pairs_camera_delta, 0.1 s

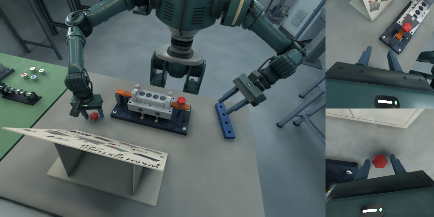R -320 34 710, -6 62 78, -99 6 -12, 57. L 237 -10 577, -67 58 46, -24 -76 61, 46. Base. Camera 618, 6 -62 -78

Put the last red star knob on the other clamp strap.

R: grip=-40 | L: position x=+0 y=+0 z=+0 | base forward=+0 left=+0 turn_left=+0.0
